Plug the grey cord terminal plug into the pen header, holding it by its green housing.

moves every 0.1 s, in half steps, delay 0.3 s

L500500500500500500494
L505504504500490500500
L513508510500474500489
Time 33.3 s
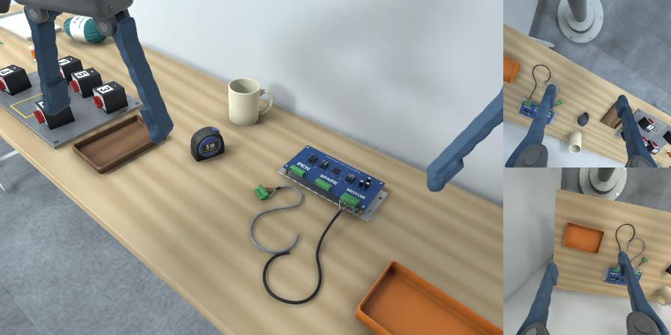C541 R563564309500600500406500533124e592510232 L457561333500600500406500533124e375512333

L524514519500452500500
L530518523497432500494
L533522526497418500500
L531524525498410499495
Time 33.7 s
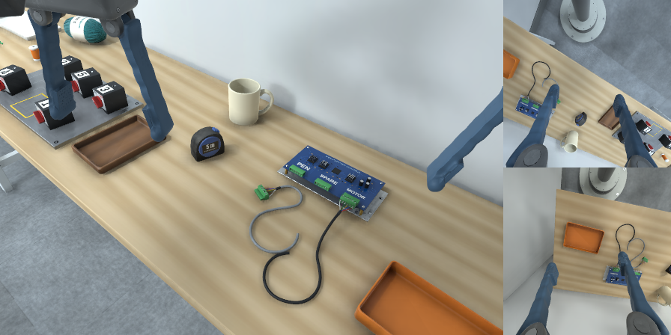C541 R563564309500600500406500533124e592510232 L459562334500600500403500524113e376512334

L531522525500408500500
L531520525500408500494
L531522525498408499500
L531524525500408497495
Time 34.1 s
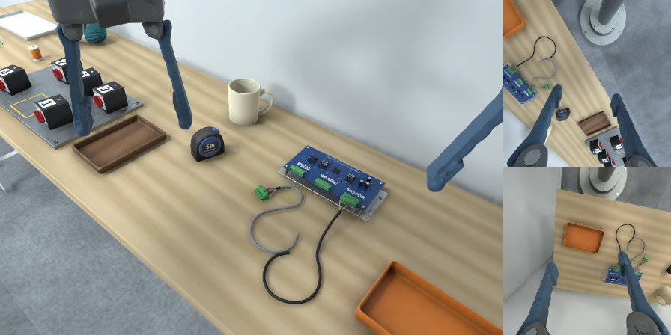C541 R563564309500600500406500533124e592510232 L463565338500600498401500483102e381515336

L530524526500408497500
L531524525501410498494e528536509
L531524525501410498500
L531524525501410498494
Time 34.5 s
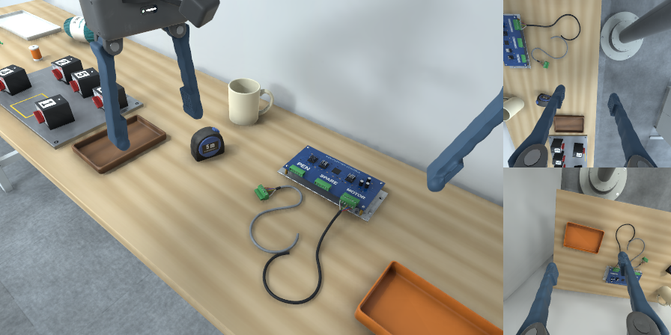C541 R563564309500600500406500533124e592510232 L469569342501600498426500433091e386520338

L531524525500408497500
L531524525500408497495
L530526523501408498500
L529526525501408498494
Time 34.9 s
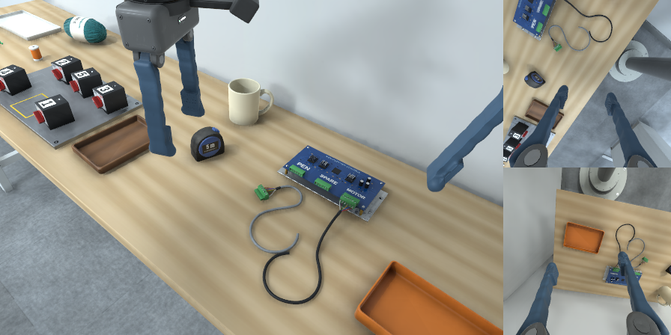C541 R563564309500600500406500533124e592510232 L475573347503600499478500402079e391526340

L530526523501408498500e532540502
L529526525501408498495
L530528523501410498500
L527528524503410500494e530520501
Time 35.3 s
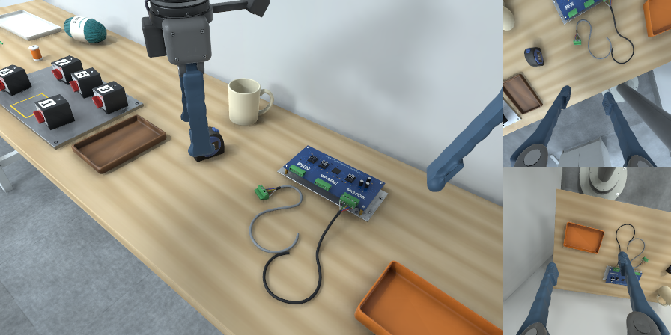C541 R563564309500600500406500533124e592510232 L480577351504600501526500404068e396531341

L528528522504410498500e529508502
L527528524503408500495e530504501
L528528522503408500500e532502502
L527530524503408500494e533506500
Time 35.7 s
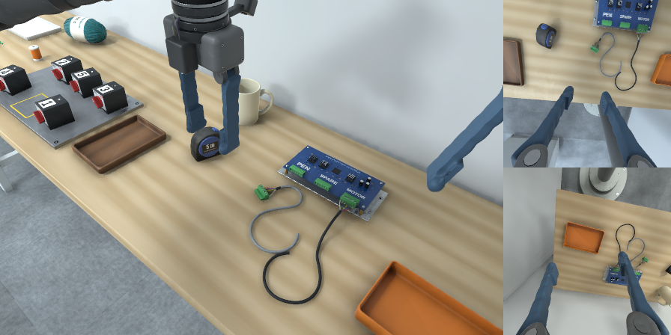C541 R563564309500600500406500533124e592510232 L485583356503600503578500437057e402537341

L527530521503408500500e534504499
L526530523503408500500e536504500
L527530521503408500500e537500498
L527530521503408500500e540502498
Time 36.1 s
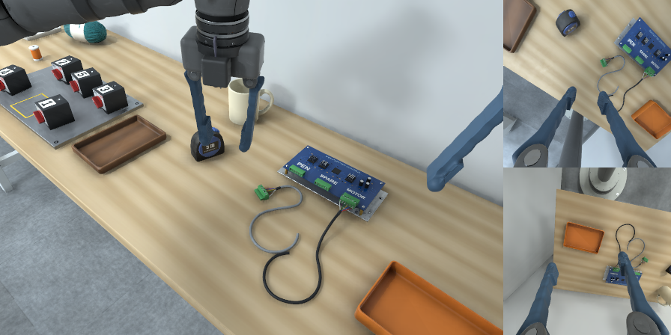C541 R563564309500600500406500533124e592510232 L490588360500600506599500487046e408538341

L525530520503408500500e540502498
L524532521503410500500e541500496
L522532520503410502500e542502495
L524534519502410501500e543508493
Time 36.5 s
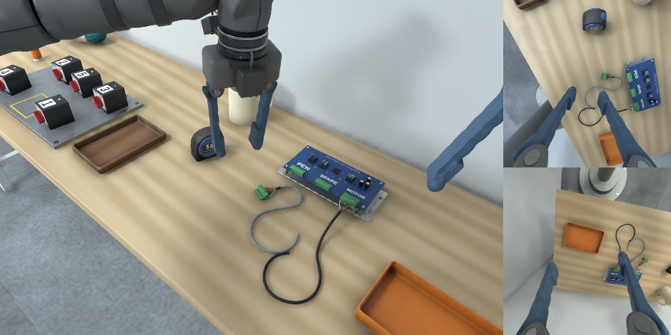C541 R563564309500600500406500533124e592510232 L494593364497600506591500542046e415538341

L524534519502408501500e545510492
L522536517502408501500e543516491
L522536517503408502500e543512491
L520536516503408502500e541514489
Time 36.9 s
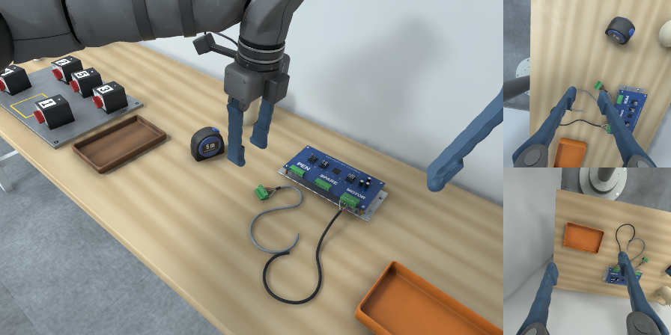C541 R563564309500600500406500533124e592510232 L498599367493600504556501583046e422538340

L520538516502408501500
L522542514502410501500
L525558517500422500500
L527580521502442501500
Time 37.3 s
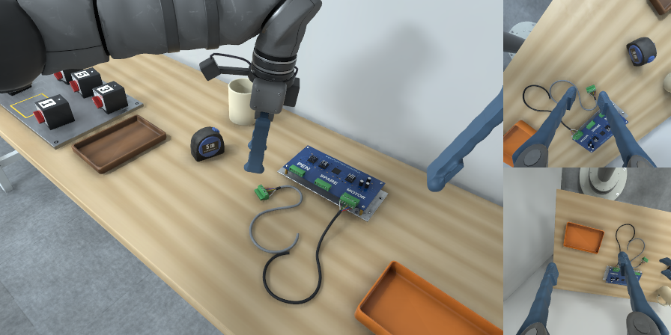C541 R563564309500600500406500533124e592510232 L502605370490600500503500600046e430541339

L522586517500466500500e550536475
L516574512e536524480
L508546506503496500500
L503526502
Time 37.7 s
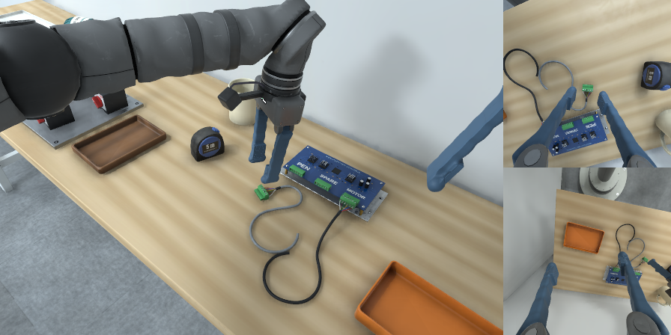C541 R563564309500600500406500533124e592510232 L506616373490599495460501592046e439546335

L502512501
hold
hold
hold
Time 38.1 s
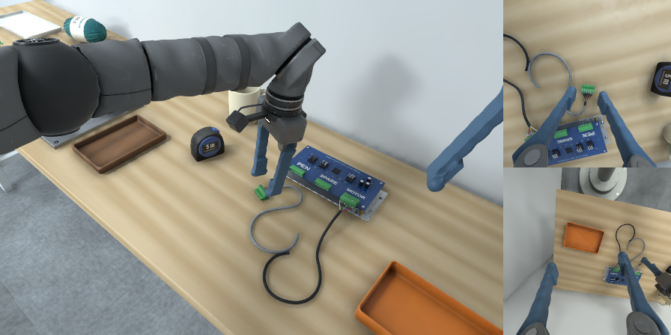C541 R563564309500600500406500533124e592510232 L508624374490599495456500590046e445550332

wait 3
L502510501
L503518502
L503526502
L502528501
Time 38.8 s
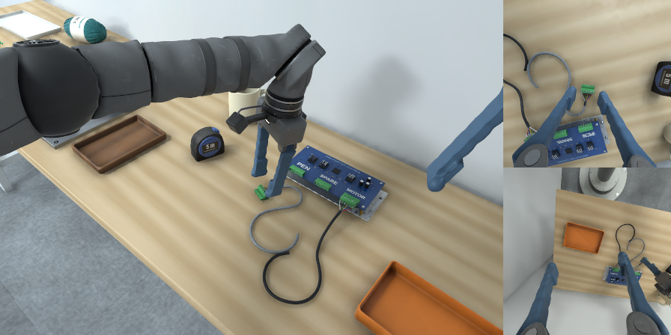C541 R563564309500600500406500533124e592510232 L508624374490599496457500590046e444550332

L499526502
L500520500
hold
L500504500
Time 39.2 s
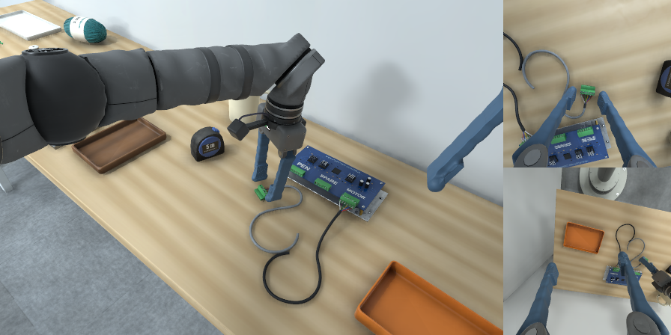C541 R563564309500600500406500533124e592510232 L508628375490599496457500590046e446552331

hold
L500500500500500500460
L500500500500500500460
L500500500500500500460
hold
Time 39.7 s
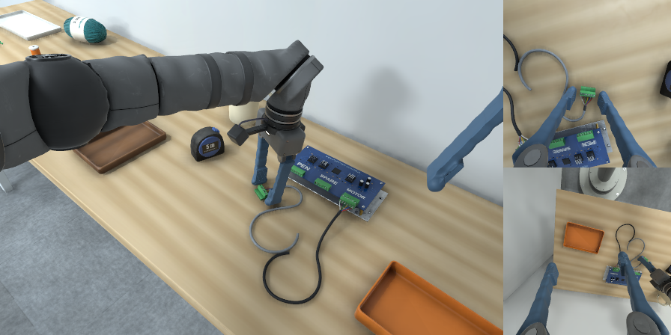C541 R563564309500600500406500533124e592510232 L508631375490599496457500590046e447553330

L500500500500500500460
hold
hold
hold
L500490500500510500500
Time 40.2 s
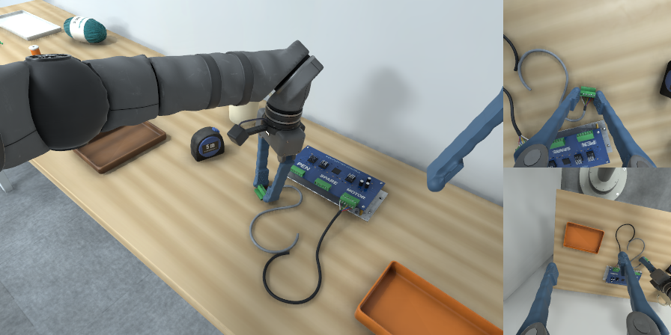C541 R563564309500600500406500533124e592510232 L508631375490599496457500590029e447553330

L502480501500524500500
L502474501500544500500
L502476501500562500500
L503478500500576500500
L503480500500584500500
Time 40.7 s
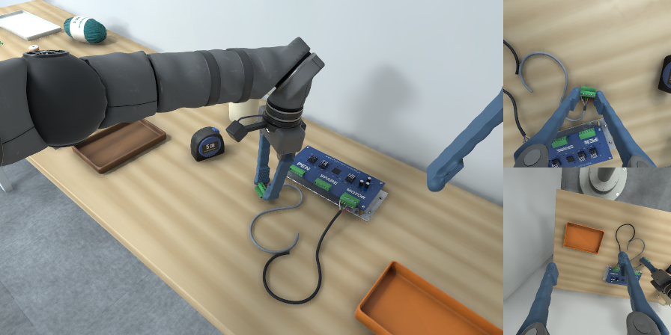C541 R563564309500600500406500533124e592510232 L508629375490599497464500593029e446552331

L504482501500586500500
L504484501499588502500
L507484501500588500500
L510484500500588500500
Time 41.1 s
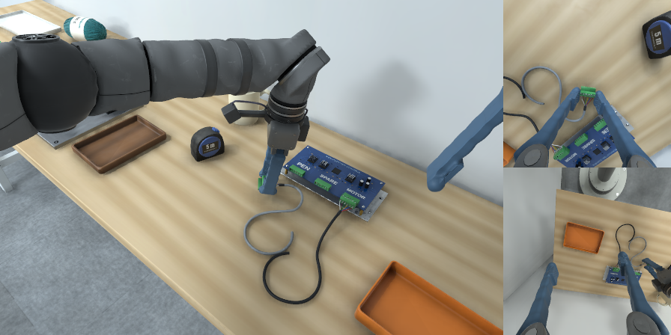C541 R563564309500600500406500533124e592510232 L509625375490599502509499600029e444549333

L513488500500588500500
L514488501500588500500
L516494502500588500500
L519498502500590500500
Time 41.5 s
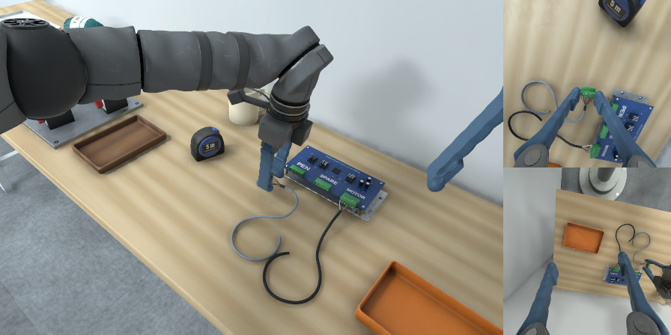C541 R563564309500600500406500533124e592510232 L510622375492599507558499581029e441546334

L518504504500590500500
L519504505501590498500
L516508505501588498500
L516508505501588498500
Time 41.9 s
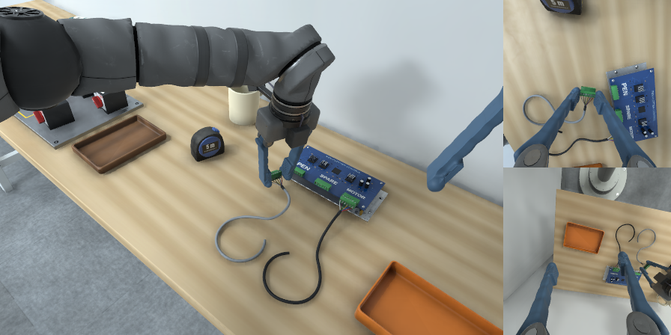C541 R563564309500600500406500533124e592510232 L513621375496599510592500540029e440544335

L515510507500588497500
L514508508498586499500
L513508510500578500500
L512508507501568498500
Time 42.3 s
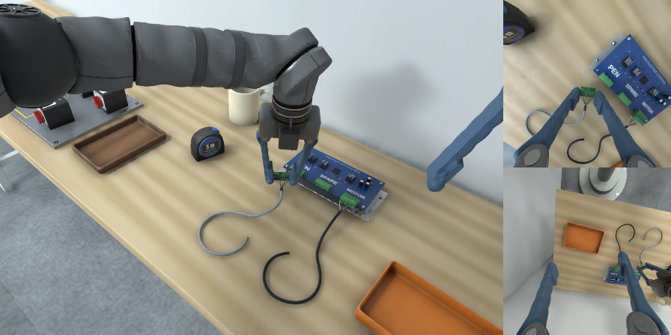C541 R563564309500600500406500533124e592510232 L516623376502599511599499487029e439543336

L513506510501548498500
L511506511501528498500
L511504511500512500500
L508502509500506500500
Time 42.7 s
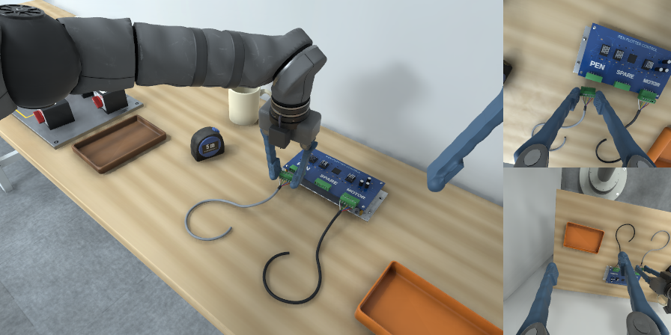C541 R563564309500600500406500533124e592510232 L518624378507599509586499448029e440543335

hold
L503502502
hold
hold
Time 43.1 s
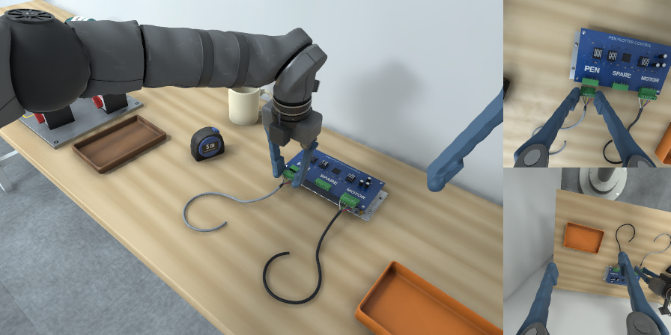C541 R563564309500600500406500533124e592510232 L520625379508599508578499438029e443544334

hold
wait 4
L500498500498502503500
L502496501496504505500
L503496502
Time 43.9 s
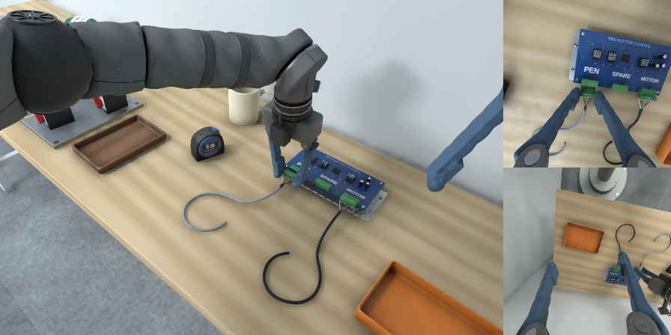C541 R563564309500600500406500533124e592510232 L520625380508599508578499437029e443544334

L503496505
L505498507
L505498507
hold
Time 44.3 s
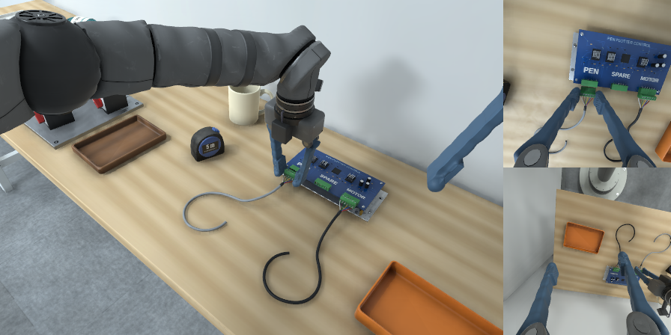C541 R563564309500600500406500533124e592510232 L520624380507600506577499436029e446543333

hold
hold
L502498504
hold
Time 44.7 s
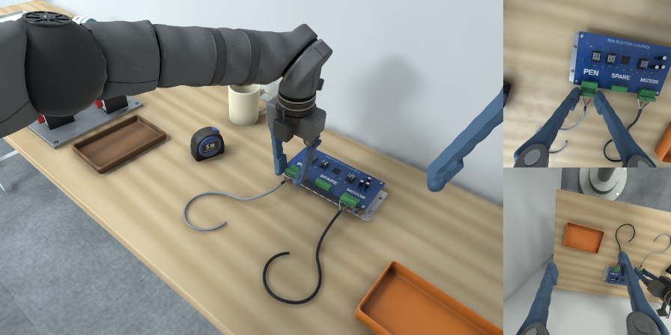C541 R563564309500600500406500533124e592510232 L521624381506600506577499436029e448543332

hold
hold
L503500502504500498500
L503502500507500495500
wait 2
L503500502
hold
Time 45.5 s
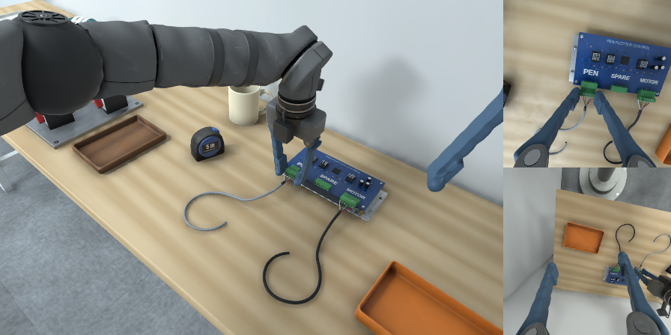C541 R563564309500600500406500533124e592510232 L521624381507599508577500436029e447543333

L505500504
hold
hold
hold
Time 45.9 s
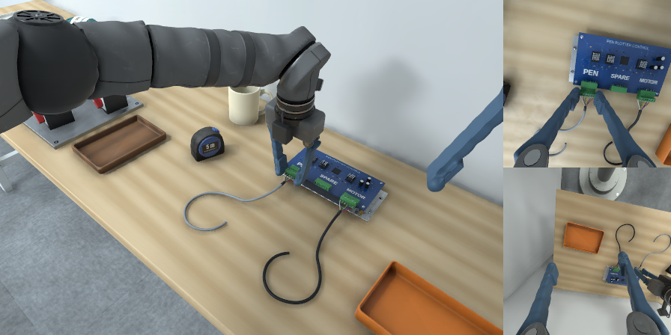C541 R563564309500600500406500533124e592510232 L521624381508599508577499436029e446544333

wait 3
L503498505
L504498508
L505500509502502497500
L504502511
L504502511504500498500
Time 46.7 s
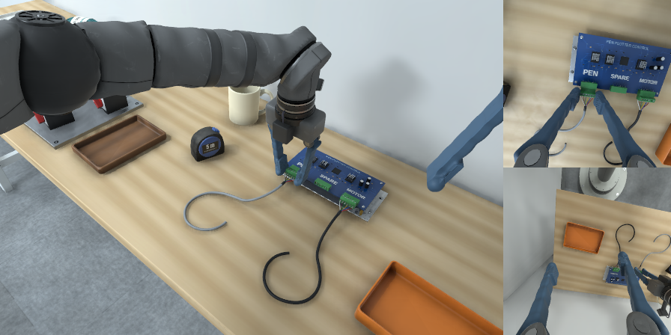C541 R563564309500600500406500533124e592510232 L521624381508599508577499436029e446544333

hold
hold
hold
L503500505501500498500
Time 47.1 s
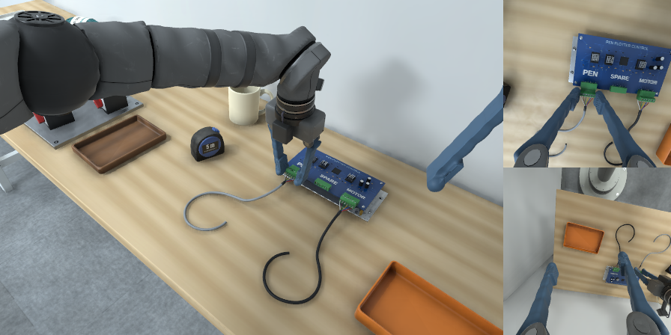C541 R562564309500600500406500533124e592510232 L521624381508599509577499436029e446544333

L500500503
L502500501
hold
L502500501500500500500
hold
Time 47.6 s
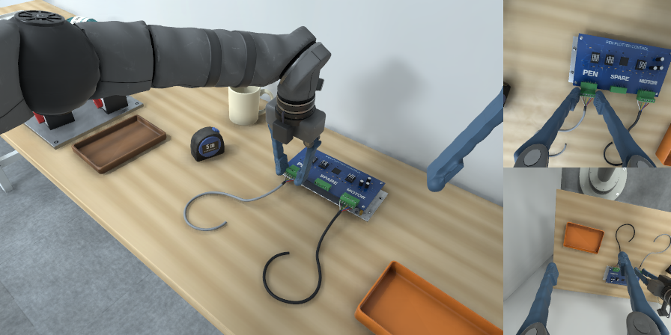C541 R563564309500600500406500533124e592510232 L521624381508599509577499436029e446544333

hold
L502500501500500500510
L502500501500500500509
hold
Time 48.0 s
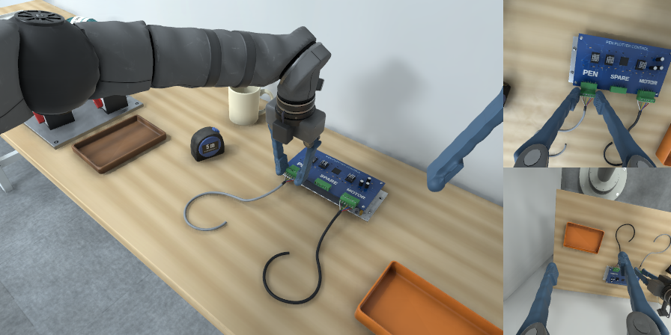C541 R563564309500600500406500533124e592510232 L521624381508599509577499436029e446544333

hold
hold
hold
hold
hold
